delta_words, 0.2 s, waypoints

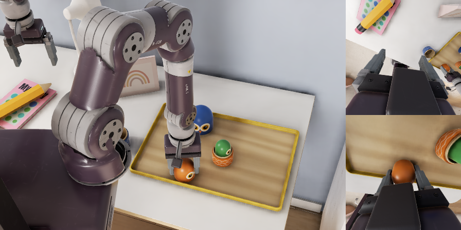R -42 1021 765, -1 100 -2, 100 1 3, 59. L -440 776 980, 0 100 0, 100 0 -4, 94. Base. Camera 1053, -5 72 69, 100 7 0

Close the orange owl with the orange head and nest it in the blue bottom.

R up 13 away 1 tipaway 0 close 10 L tipaway 0
